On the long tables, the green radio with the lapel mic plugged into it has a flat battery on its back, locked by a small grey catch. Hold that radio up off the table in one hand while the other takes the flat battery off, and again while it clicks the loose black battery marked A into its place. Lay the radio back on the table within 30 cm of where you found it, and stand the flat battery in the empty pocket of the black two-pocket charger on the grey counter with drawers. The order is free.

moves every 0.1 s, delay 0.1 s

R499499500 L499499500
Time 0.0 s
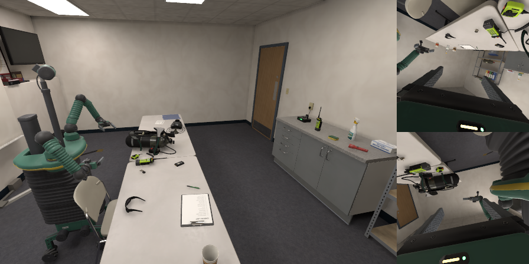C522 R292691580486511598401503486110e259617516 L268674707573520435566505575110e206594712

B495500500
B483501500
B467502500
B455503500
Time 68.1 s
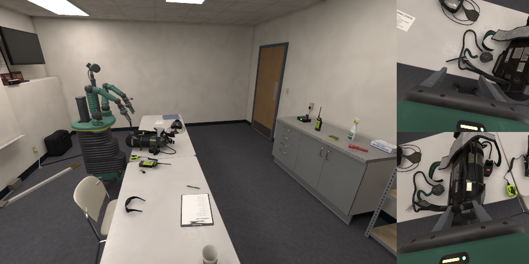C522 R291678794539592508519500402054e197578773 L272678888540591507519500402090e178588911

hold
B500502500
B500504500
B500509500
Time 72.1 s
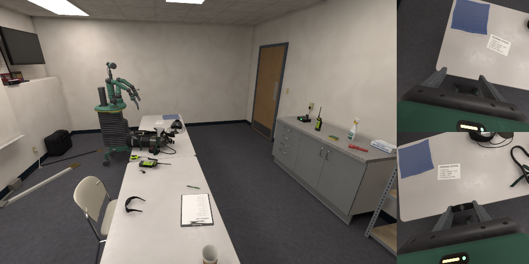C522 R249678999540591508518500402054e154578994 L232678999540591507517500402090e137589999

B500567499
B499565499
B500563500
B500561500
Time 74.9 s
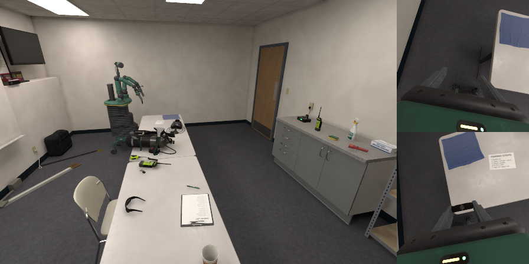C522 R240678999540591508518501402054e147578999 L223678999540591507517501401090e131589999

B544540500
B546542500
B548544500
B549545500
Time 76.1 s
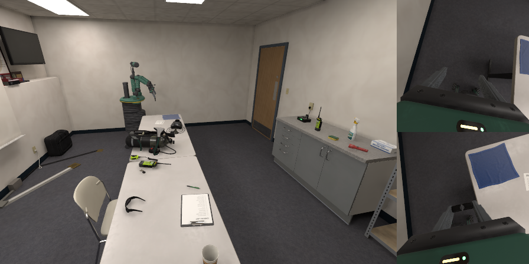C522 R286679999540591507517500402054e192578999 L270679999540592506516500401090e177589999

B509508500
B503502500
B503500500
B507500500
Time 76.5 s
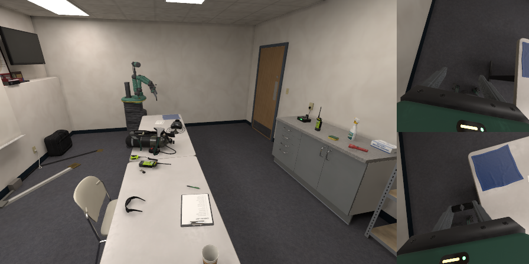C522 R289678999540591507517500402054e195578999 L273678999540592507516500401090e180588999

B512500500
B517500500
B521501501
B525501501
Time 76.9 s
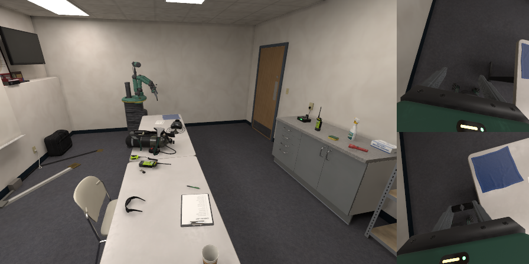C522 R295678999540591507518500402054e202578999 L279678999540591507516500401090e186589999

B529500500
B533499500
B537499500
B541500500
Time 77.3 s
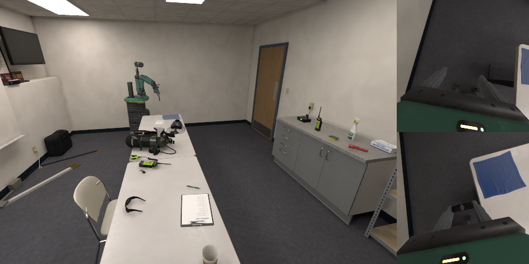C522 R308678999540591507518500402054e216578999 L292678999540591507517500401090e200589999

B544500500
B547500500
B551500501
B554500501
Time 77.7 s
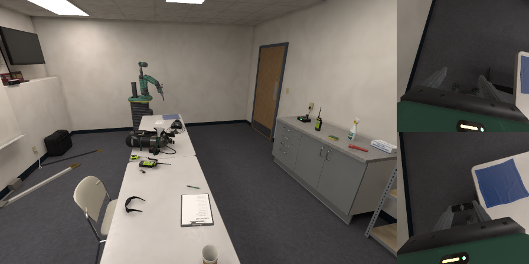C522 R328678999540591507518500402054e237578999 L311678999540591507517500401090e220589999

B557500500
B560500500
B562500501
B564500501
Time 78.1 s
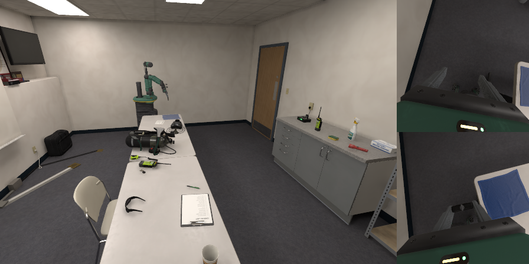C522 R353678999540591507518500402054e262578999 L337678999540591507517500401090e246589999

B566500500
B569500500
B570500500
B571500501
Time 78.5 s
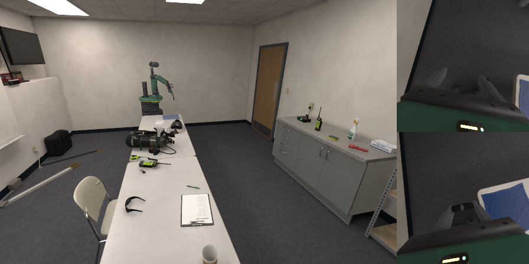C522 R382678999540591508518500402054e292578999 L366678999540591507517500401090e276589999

B572500501
B574500500
B575500500
B575500501
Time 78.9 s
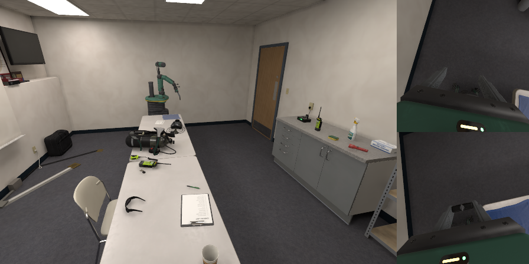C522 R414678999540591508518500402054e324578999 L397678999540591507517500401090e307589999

B574500501
B574500500
B574500500
B574500501
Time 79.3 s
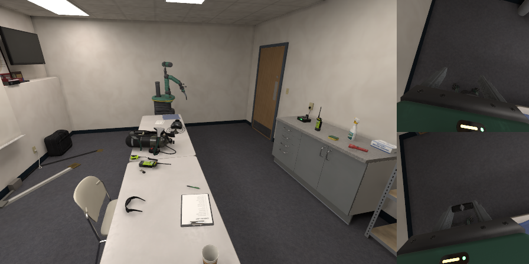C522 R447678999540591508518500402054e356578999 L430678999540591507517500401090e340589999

B573500501
B572500500
B570500500
B569500501
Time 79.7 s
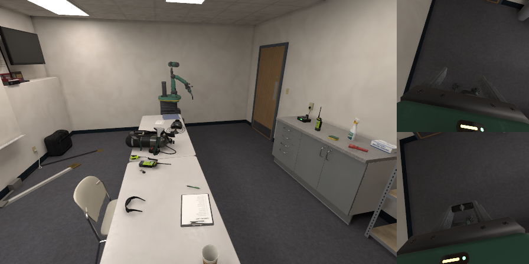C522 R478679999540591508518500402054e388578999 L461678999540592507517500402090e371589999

L498498499 B567500501
B565500500
B563500500
B560500500
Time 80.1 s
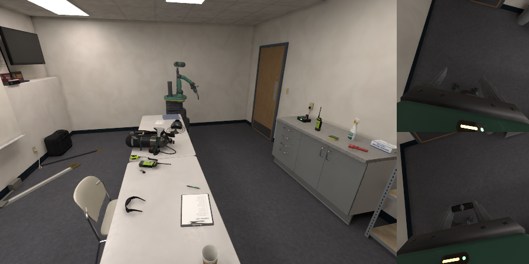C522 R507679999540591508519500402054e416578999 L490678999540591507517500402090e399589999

B557500501
B555500501
B552500500
B548500500
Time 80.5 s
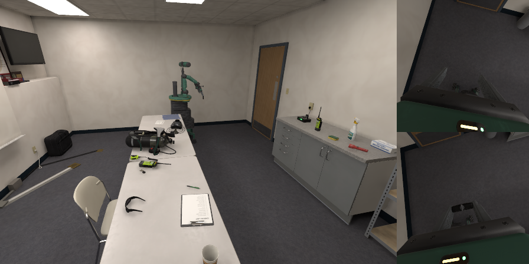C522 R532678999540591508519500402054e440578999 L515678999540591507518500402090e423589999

B545501500
B542500500
B538500500
B533500501
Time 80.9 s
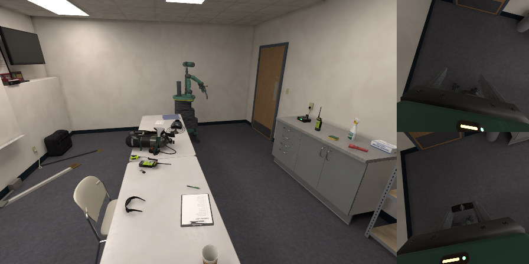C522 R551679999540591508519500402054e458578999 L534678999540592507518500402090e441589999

B530500501
B526500500
B522500500
B517500500
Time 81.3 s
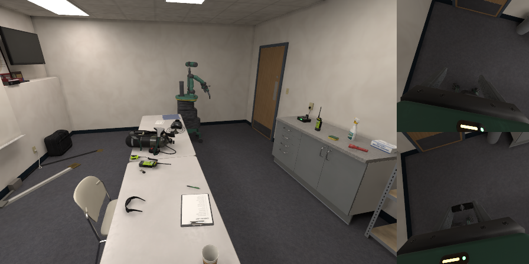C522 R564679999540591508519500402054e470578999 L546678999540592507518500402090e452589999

B513500500
B509500500
B505500500
B502499500
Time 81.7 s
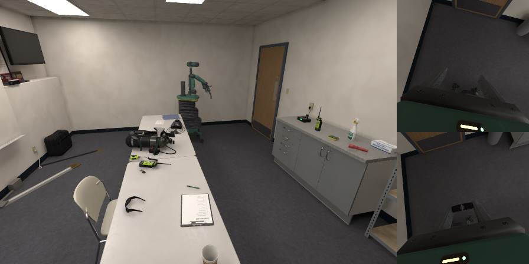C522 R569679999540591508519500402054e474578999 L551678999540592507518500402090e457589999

B503496500
B506491500
B509486500
B512482500
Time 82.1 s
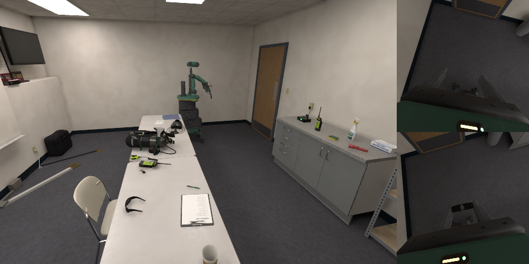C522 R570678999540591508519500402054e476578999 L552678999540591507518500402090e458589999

B515477500
B518473500
B521469501
B523465501
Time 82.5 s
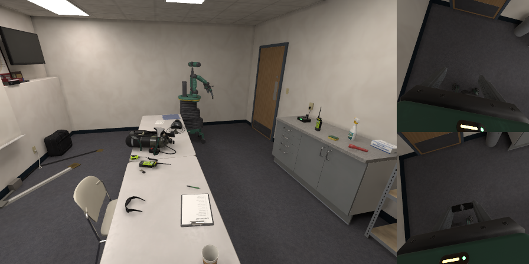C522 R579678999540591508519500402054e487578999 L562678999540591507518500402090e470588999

B526461500
B528458500
B531455500
B533452501
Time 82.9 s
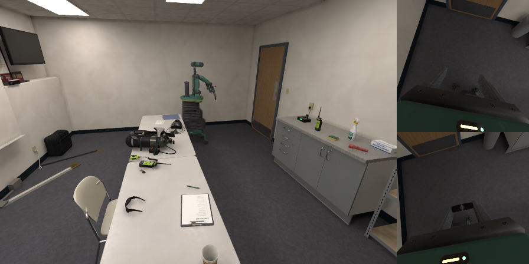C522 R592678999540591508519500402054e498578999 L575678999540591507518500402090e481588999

B535449501
B536446500
B537444500
B538443501
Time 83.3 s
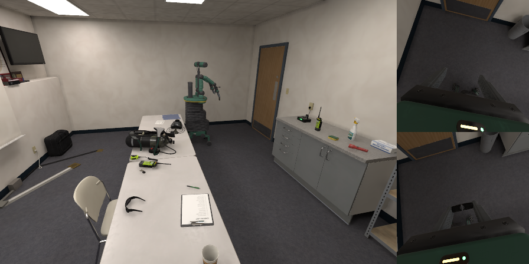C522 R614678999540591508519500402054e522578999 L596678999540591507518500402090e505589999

B539441501
B540440500
B541439500
B541439501
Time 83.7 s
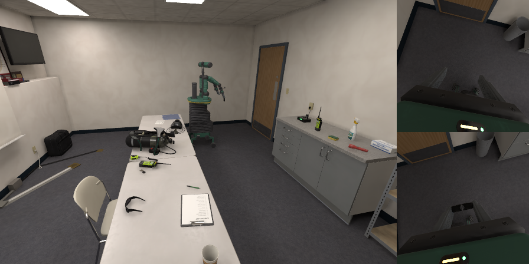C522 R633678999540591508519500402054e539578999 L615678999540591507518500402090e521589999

B541439501
B541440500
B540441500
B539442501
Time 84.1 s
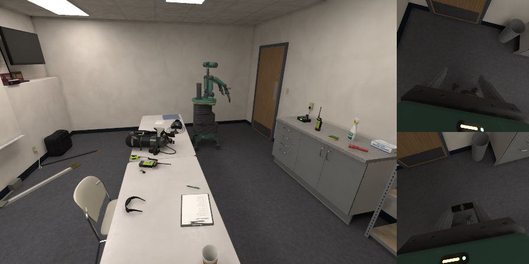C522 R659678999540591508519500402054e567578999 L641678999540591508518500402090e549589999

B538443501
B537444500
B536446500
B535449501
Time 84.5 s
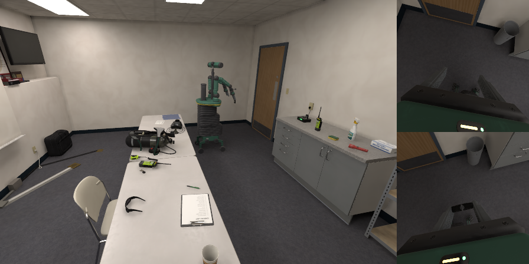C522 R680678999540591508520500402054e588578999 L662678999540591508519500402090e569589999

B533452501
B530455500
B527458500
B525462500
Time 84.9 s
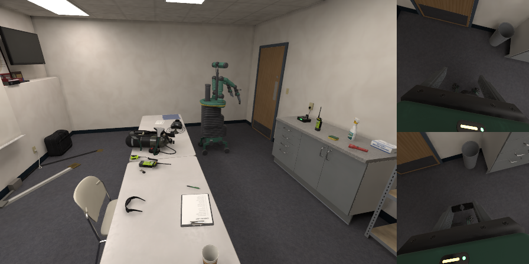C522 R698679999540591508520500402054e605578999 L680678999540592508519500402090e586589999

B523466500
B521470500
B518474501
B515478501
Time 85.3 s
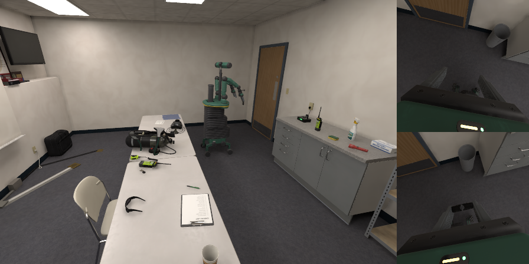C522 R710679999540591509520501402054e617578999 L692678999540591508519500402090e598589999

B512482500
B509487500
B505492500
B502496500
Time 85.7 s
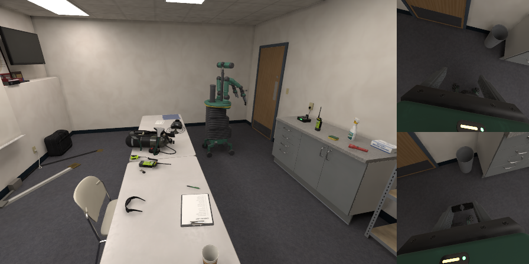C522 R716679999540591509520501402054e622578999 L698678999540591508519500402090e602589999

B502497500
B504495500
B507490500
B510485500
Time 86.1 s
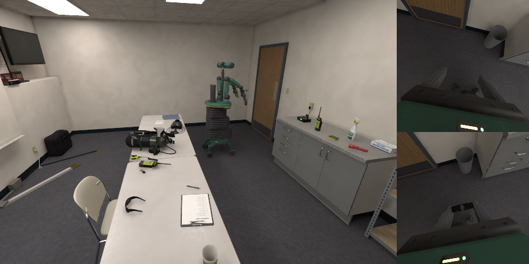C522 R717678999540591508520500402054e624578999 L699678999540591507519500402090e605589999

B513480500
B516476499
B519472499
B522468500
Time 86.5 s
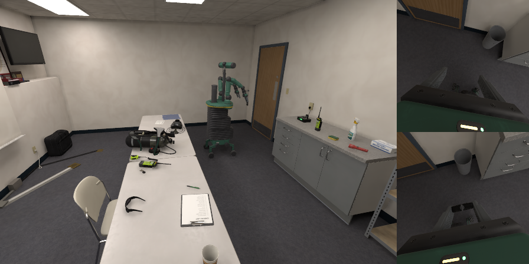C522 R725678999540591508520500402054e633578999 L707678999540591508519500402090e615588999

B525465500
B527461500
B529457499
B531454499
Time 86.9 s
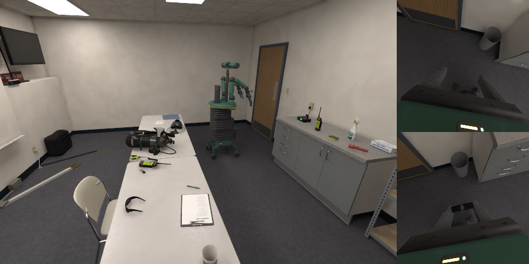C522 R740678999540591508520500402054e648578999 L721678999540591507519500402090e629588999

B534451499
B536449500
B537446500
B538444499
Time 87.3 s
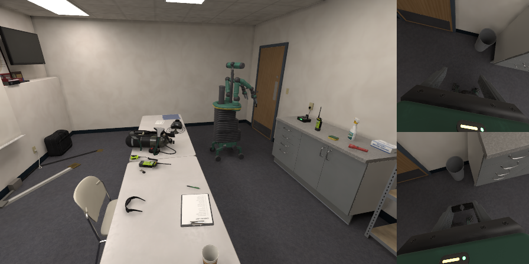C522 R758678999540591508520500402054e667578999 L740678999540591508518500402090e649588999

B539442499
B540442499
B541441499
B541440500
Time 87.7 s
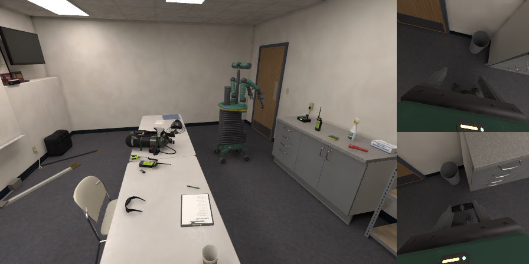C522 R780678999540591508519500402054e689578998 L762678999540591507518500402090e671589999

B541439500
B541439499
B541440499
B541441499
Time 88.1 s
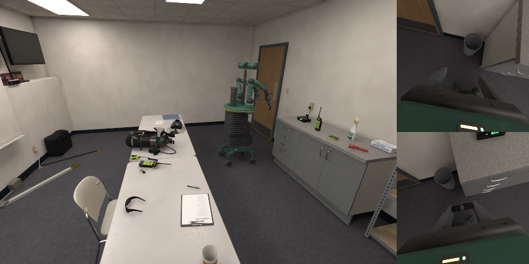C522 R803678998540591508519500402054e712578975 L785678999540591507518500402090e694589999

B540442499
B539444499
B537446500
B536448500
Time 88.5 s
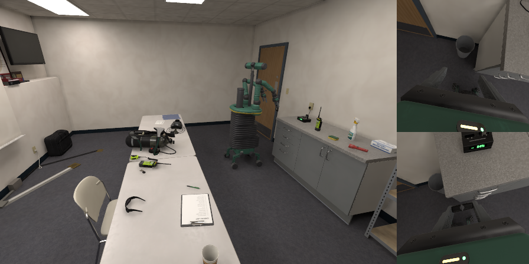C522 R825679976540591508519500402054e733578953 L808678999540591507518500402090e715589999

B534450499
B532453499
B530456500
B528459500
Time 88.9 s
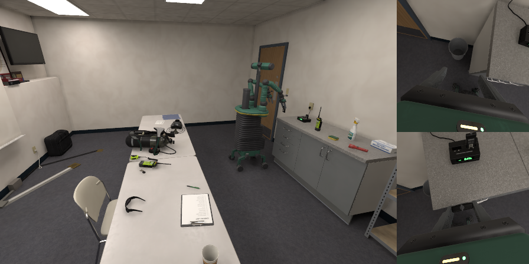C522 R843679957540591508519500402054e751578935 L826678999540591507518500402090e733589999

B525462499
B523467499
B520471500
B517475500
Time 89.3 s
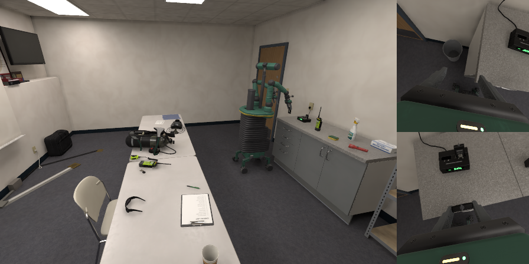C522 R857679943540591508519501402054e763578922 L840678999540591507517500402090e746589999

B514479500
B512484500
B509488500
B505492500
